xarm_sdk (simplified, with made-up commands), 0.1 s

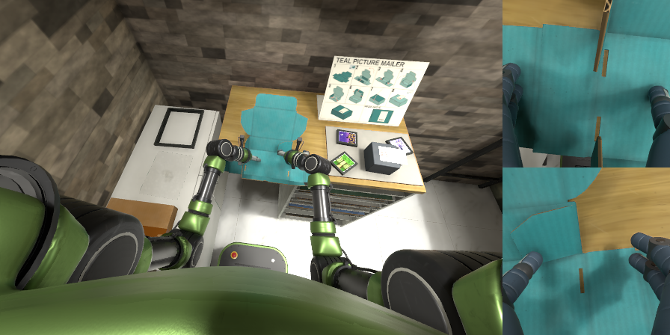R 593 -126 38, 67 -5 -74, -5 -100 3, 92, tips 0 -56 145, 12 53 147, -12 53 146. L 547 105 18, 42 3 -91, -1 -100 -4, 126, tips 0 76 145, 12 -74 147, -12 -75 146. Base. Camera 91 8 815, 46 6 -89, 13 -99 0
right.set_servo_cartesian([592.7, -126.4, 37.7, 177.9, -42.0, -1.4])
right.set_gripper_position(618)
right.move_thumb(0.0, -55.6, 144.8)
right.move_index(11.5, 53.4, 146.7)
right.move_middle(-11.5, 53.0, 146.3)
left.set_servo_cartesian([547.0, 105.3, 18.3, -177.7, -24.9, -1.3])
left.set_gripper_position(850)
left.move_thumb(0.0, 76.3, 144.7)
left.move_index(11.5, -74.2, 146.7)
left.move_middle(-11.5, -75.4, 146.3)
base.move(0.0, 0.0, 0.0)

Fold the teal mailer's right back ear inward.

right.set_servo_cartesian([594.0, -126.4, 36.8, 177.9, -41.9, -1.5])
right.set_gripper_position(614)
right.move_thumb(0.0, -54.5, 144.9)
right.move_index(11.5, 53.1, 146.1)
right.move_middle(-11.5, 53.3, 146.3)
left.set_servo_cartesian([545.0, 106.2, 4.1, -175.4, -23.9, -2.2])
left.set_gripper_position(801)
left.move_thumb(0.0, 67.2, 148.6)
left.move_index(11.5, -74.1, 146.8)
left.move_middle(-11.5, -64.4, 150.1)
base.move(0.1, -0.1, 0.0)
